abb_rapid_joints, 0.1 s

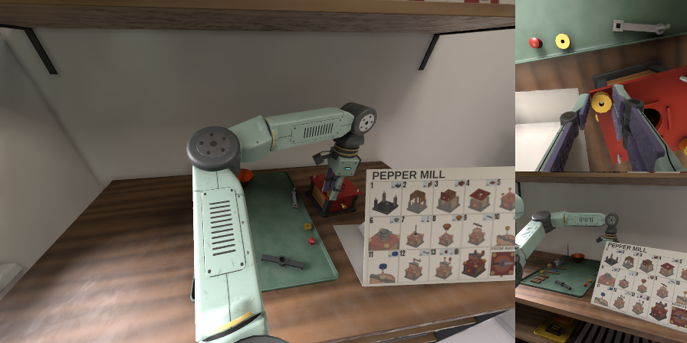R joints -25 116 86 92 64 93 -160, 696 -218 115, 0 0 -100, 100 2 0, 29. Torso joints 608. Base. Camera 244 5 496, 82 5 -56, 6 -100 0
MoveAbsJ [-24.8,116.0,85.9,91.6,64.2,93.0,-159.8], vmax, fine, tool0;
g_MoveTo 28.7;
Set_torso [607.9];
Set_base [0.0,0.0,0.0];

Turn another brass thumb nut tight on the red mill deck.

MoveAbsJ [-24.7,114.8,84.7,91.7,65.3,94.1,-149.4], vmax, fine, tool0;
g_MoveTo 18.3;
Set_base [-0.1,0.0,0.0];
